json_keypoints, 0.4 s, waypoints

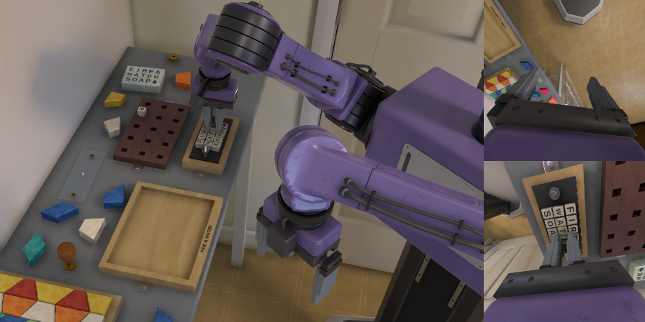R 140 -551 53, 0 0 -100, 57 -82 0, 15. L 419 -68 279, 0 0 -100, 0 100 0, 94. Camera 821 213 973, -50 -49 -71, -73 68 5
{"right": {"points": [139.9, -550.5, 172.8, 129.6, -536.0, 52.8, 149.9, -565.1, 52.8]}, "left": {"points": [418.6, -67.8, 399.4, 418.6, -10.8, 279.4, 418.8, -124.8, 279.4]}}

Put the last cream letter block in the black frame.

{"right": {"points": [140.0, -550.5, 173.9, 126.8, -531.9, 53.9, 152.8, -569.2, 53.9]}, "left": {"points": [418.7, -67.6, 399.4, 418.5, -10.7, 279.4, 418.9, -124.7, 279.5]}}
